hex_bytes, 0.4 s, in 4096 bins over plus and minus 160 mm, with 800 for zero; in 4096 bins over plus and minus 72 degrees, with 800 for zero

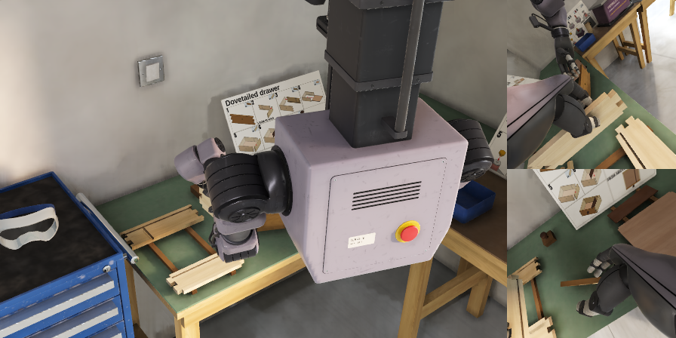R 119 1137 1603, -72 59 -36, 5 57 82, 58, tips 15 10 125, 24 82 126, 5 83 126, -14 81 121, -36 86 110. L -56 1129 1475, 1 100 0, -88 1 -47, 6, tips 15 -36 124, 21 -57 125, 5 -56 125, -11 -53 122, -29 -53 110. Base. Camera 1281, 0 55 83, 100 -1 0

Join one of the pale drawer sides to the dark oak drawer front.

7548A77816EF6AE5C58F68078617FA7F77B57FA8007C17FA7FE7DE80181178F7FC8018078017FC7FE7F9FFF800800800800800800800800800800800800800800800800800800
